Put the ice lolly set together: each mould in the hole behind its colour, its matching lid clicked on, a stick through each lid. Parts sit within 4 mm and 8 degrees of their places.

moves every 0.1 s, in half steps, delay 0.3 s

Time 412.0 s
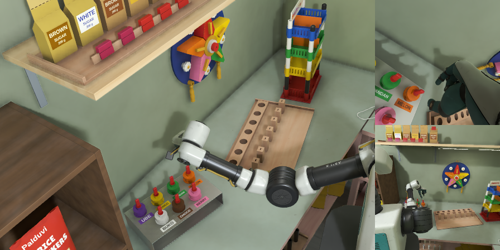C540 R469766520511599511439498579021t515521624i515572625m506543569r490541563l478540556e544751463

R501496497m500500502r500499501
Rm500500502r500499501
hold
Rm500501502
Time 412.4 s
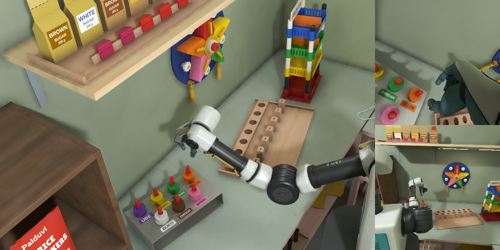C540 R470759519500600500437500578020t515522624i515572625m506543572r490541565l479539559e545752466

hold
hold
hold
hold
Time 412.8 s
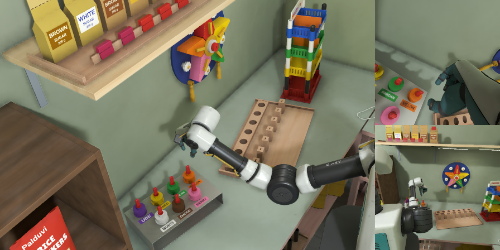C540 R470759519500600500437500578020t515522624i515572625m506543573r490540566l478539560e545752466

hold
hold
hold
hold
